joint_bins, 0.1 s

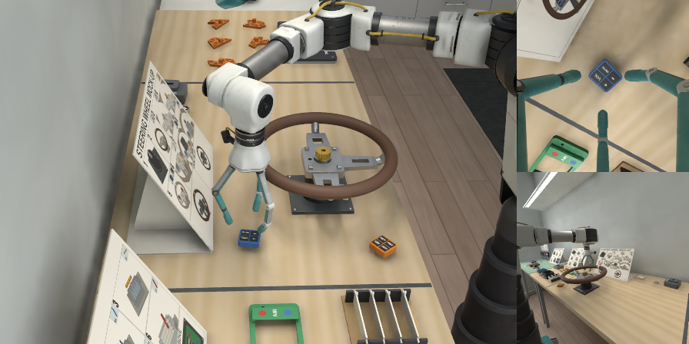R joints 88 28 -93 77 -92 85 45, 589 -68 77, 0 0 -100, -100 -7 0, 68, tips 0 -41 200, 35 20 199, -35 20 200. Torso joints 382. Base. Camera 675 1003 957, -8 -81 -58, -100 8 2

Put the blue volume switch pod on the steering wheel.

127 128 127 128 127 127 128 99 128 128 128 128 128 128 128 128 128 128 128 128 128
